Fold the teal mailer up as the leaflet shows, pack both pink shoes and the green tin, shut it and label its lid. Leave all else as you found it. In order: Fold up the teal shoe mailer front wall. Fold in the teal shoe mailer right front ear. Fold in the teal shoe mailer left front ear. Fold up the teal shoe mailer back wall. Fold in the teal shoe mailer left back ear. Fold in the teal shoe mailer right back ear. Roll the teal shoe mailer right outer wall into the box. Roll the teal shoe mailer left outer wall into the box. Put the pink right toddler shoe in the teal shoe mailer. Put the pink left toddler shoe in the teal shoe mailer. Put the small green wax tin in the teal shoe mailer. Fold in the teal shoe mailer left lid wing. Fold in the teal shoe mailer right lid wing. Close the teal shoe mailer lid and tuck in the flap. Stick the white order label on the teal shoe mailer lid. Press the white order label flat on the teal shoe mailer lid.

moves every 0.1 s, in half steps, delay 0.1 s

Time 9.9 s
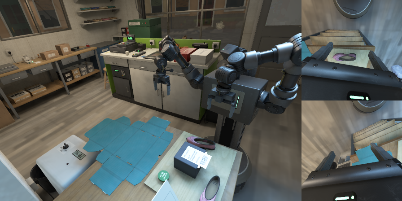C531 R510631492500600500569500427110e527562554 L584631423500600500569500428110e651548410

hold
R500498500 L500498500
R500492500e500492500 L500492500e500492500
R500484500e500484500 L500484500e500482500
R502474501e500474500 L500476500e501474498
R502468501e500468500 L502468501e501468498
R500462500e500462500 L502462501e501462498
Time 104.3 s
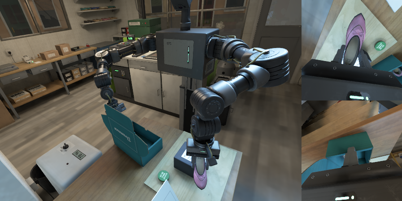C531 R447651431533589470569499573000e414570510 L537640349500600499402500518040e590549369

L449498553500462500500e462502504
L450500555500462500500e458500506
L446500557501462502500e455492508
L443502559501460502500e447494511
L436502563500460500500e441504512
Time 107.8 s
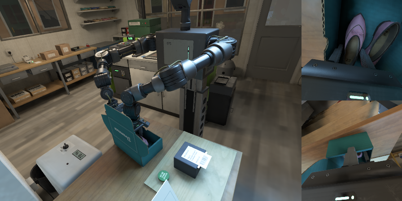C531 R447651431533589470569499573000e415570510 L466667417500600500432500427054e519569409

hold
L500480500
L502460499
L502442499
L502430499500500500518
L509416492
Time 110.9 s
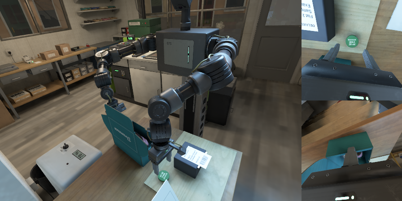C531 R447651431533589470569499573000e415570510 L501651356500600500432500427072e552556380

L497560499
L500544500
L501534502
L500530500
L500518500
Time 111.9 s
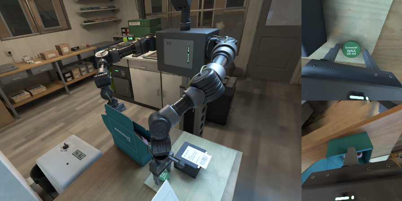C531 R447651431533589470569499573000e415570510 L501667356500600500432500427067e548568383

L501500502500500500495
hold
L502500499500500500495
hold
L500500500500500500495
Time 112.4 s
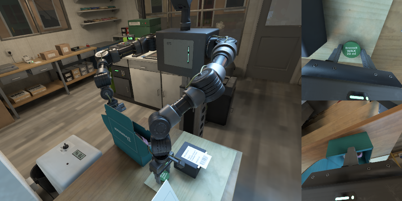C531 R447651431533589470569499573000e415570510 L501667356500600500432500427057e548568383

hold
L500500500500500500495
hold
L501500502500500500495
hold
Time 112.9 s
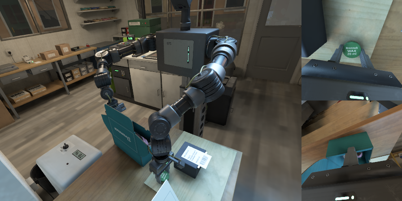C531 R447651431533589470569499573000e415570510 L501667356500600500432500427050e548568383

L500500500500500500495
hold
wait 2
R501482502 L500482500
R507464503 L500460500
R533460517 L500440500
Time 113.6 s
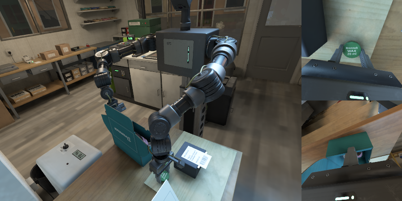C531 R447649431533589470569499573000e414568511 L501665356500600500432500427050e549565382

R564468532 L502426503e514440488
R583480520 L502412506
R592492494 L501408516
R591500464e533508437 L501428545
R584504442e543504426 L503456574
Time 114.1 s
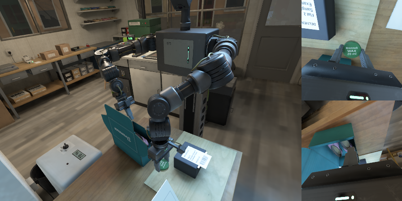C531 R463643434533589470569499573000e415568509 L501646358500600499432500427050e553552379

R579504431e551504421 L499482594
R574506434e556508422 L493498598
R560506446e550510438 L470510592
R544510461e537508459 L449518582
R525516476 L431524567
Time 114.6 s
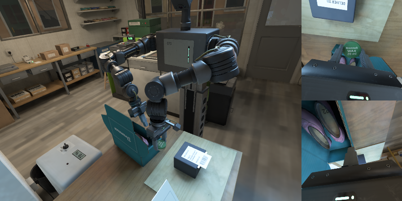C531 R485644417533590470569499573000e430570487 L497641382500600500432500427050e551548381

R509522489 L425524547
R502524496 L439518531
R502522499 L460512519
R503514501 L481506508
L495502503
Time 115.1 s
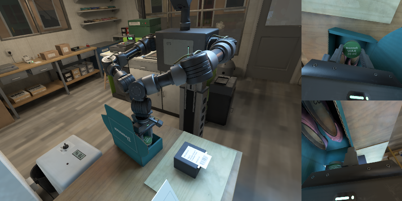C531 R487649415533589470569499573000e432573486 L483646392501600500432501427050e538553388

hold
hold
hold
hold
L501516497
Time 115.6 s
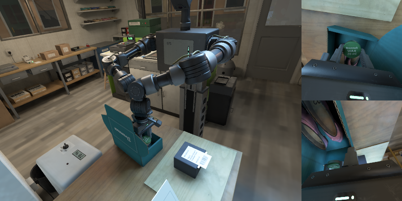C531 R487649415533589469569499573000e432573486 L482646393500600500432500427050e538553389

L501532497
L500550500
L500560500
L500560500
L499552498
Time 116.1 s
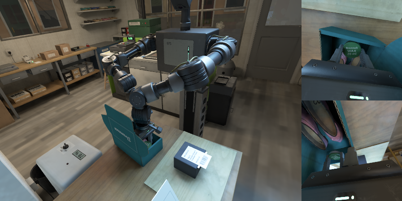C531 R487649415533589470569499573000e432573486 L482659393501600500432500427050e536562390

L499540498
L502530499
L500526500e494510506
L499522498500500500514
L499512498
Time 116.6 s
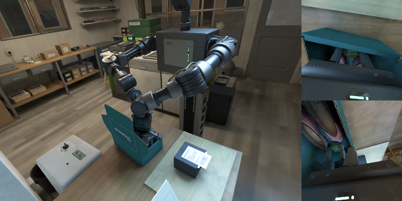C531 R487649415533589470569499573000e432573486 L482668392501600500432500427053e534567392

hold
hold
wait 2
R503512501 L500482500
R503514501 L500460500
L499440498
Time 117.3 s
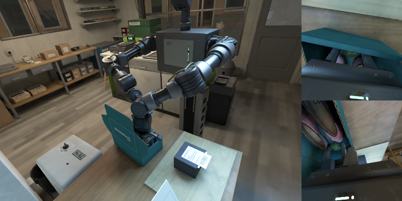C531 R487649415533589469569499573000e432573486 L482665393501600500432500427064e535565392

L502430496501500502487
L509418489503500505500
L521412484507500507500
L540432469517500515500
L558460454525500524500e625482432
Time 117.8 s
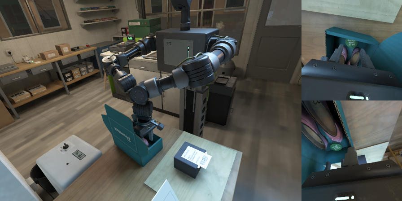C531 R487649415533589469569500573000e432573486 L485645391495600503432499427051e548552382

L566478444528500527500
L561480440528500527500
L545484427528500527500
L525490411525500527500
L494492403520500523500
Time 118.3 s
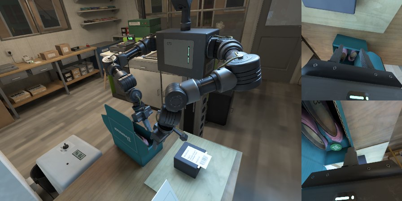C531 R487649415533589469569500572000e432573486 L500638374471592527432500427051e578555371

L467494402515500516500
L446496414511500509500e397504529
L434496426507500507500e372512546
L426492453503500505500e379522553
L423496489502500503506e402532551
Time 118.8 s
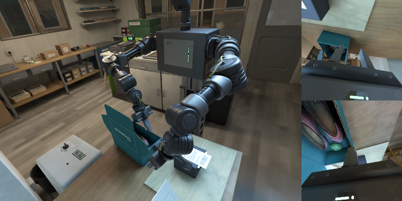C531 R487649415533589469569499573000e432573486 L489636351460584538431500427051e553559379

L444500525502498503500e463512520
L476504554503498505500
L501500564508500509500
L513500568512500511500
L502502573514500515500
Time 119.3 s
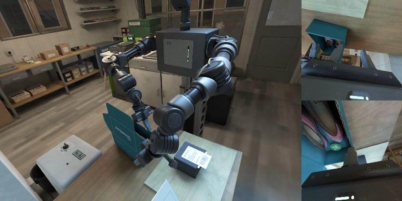C531 R487649415533589470569499573000e432573486 L481636362455579541432500427056e560561376

L488500573517500518495
L471500569520500520500
L458500559520500520473
L452502544518500517500
L453502531515500516470
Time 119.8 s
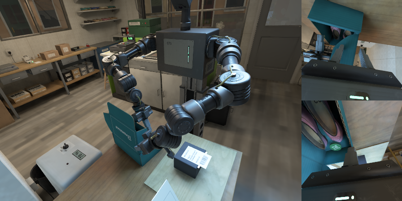C531 R487649415533589470569499573000e432573486 L475635379444564552432500427034e568571374

L459504522513500513500
L467504512511500509500
L480504506506500506500
hold
hold
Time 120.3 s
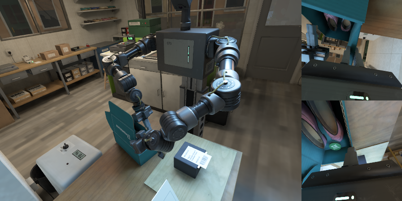C531 R487649415533589470569499573000e432573486 L467635383438554558432500427012e564575376

L497504499500500500497
L499504498500500500497
L499504498500500500531
hold
hold
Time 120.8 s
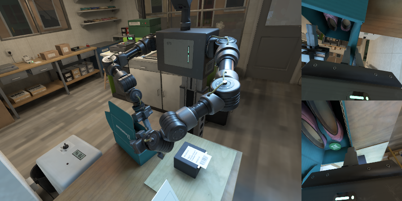C531 R487649415533589469569499573000e432573486 L467635383438553558431499428010e564575376

hold
hold
hold
hold
L510502486498500497500
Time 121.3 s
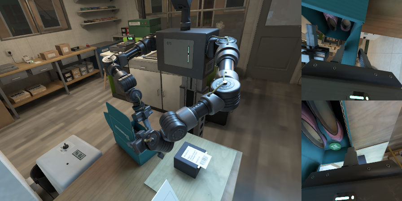C531 R487649415533589469569499573000e432573486 L467635383438553558431499427042e564576376

L525502472496500493500
L537502459493498493500
L549502451491498489500
L561500450486500483500
L569500452482500480500
